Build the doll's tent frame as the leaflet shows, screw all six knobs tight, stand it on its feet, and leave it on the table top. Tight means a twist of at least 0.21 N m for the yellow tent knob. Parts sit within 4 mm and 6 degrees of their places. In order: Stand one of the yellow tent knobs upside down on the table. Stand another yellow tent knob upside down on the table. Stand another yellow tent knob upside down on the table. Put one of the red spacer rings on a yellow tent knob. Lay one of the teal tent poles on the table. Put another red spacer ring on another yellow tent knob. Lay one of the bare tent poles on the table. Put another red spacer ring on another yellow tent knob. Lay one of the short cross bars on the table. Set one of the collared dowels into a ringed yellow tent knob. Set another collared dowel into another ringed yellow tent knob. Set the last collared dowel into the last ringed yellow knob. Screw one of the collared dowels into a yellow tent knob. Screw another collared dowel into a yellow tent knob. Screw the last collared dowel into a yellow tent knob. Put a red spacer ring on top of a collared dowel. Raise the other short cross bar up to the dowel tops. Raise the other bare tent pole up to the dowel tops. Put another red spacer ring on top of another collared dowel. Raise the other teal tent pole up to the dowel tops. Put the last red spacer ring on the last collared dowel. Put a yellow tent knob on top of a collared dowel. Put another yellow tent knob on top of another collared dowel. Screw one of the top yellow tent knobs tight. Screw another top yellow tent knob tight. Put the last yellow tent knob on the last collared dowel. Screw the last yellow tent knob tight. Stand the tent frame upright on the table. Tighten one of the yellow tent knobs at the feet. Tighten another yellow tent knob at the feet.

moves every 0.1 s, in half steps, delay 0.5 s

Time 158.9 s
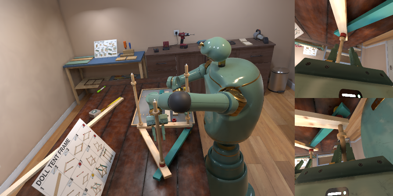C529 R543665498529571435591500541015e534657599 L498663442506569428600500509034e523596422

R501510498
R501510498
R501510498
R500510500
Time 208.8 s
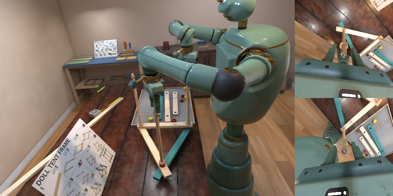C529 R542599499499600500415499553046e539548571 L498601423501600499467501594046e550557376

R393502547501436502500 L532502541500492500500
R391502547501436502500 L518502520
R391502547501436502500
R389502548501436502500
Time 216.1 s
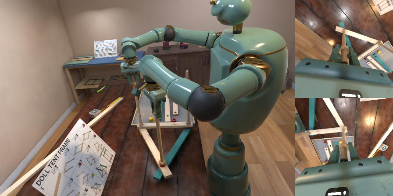C529 R468610507499600501400499507029e525553552 L498612423501600499458501591029e532563361

R500508500500616500500
R501508502500614500500
R501508502500616500500
R501508502500616500500
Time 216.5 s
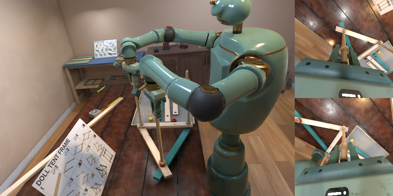C529 R468610507499600501439499579029e524555552 L498612423501600499458501591029e532563361

R500510500500616500500
R500510500500616500500
R501510502498616501500
R501510502498616501500
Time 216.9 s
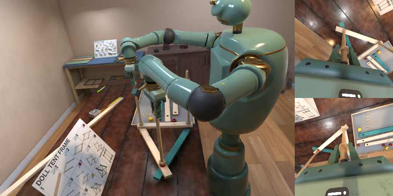C529 R468610507499600501520499598029e524558553 L498612423501600499458501591029e532563361

R501510502498618501500
R500510500500618500500e496528499
R498510501499616498500
R498510501499616498500
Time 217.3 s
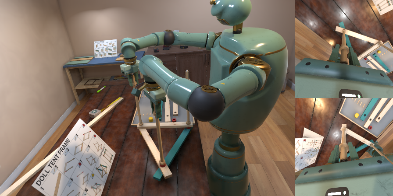C529 R468610507499600502591500541029e523560553 L498612423501600499458501591029e532563361

R501510502500616500500
R501510502500610500500
R501510502498568501500
R500510500498526501500
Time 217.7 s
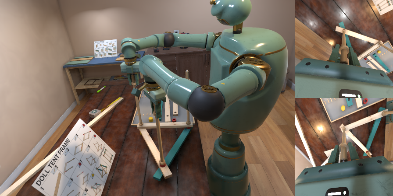C529 R468610507499600501594501467029e523563553 L498612423501600499458502591029e532563361

hold
hold
R500500500500500500500
hold
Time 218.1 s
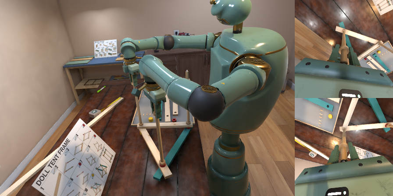C529 R468610507500600501540501408029e523566552 L498612423501600499458501591029e532563361

hold
L500498500
hold
R500500500500500500510
R500500500500500500508
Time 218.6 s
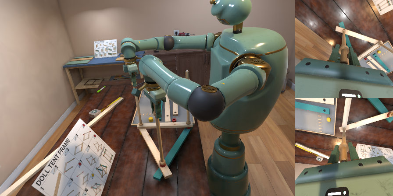C529 R468610507499600501529501404029e523567553 L498612423501600499458501591029e532563361

hold
hold
R502500501500486500500
R502504501500444500500
R501504502500406500500
